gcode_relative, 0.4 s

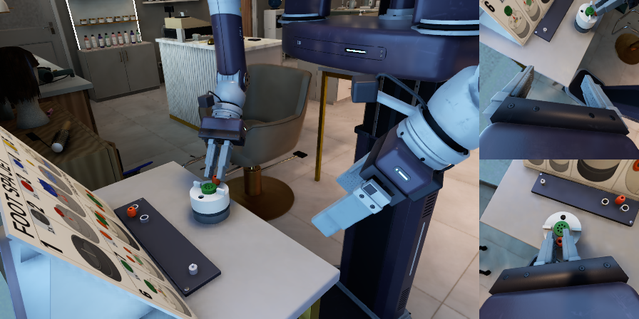R 402 -53 938, 49 44 -75, 68 -74 1, 17. L 362 258 1033, 30 -55 -78, -87 -49 1, 94. Base. Camera 638 500 1281, -42 -78 -46, -87 50 -5

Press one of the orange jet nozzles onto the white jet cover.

T1 G91 G1 X-0.7 Y0.4 Z-10.5 A0.0 B0.0 C0.0 S7.6
T2 G91 G1 X-1.2 Y0.4 Z0.4
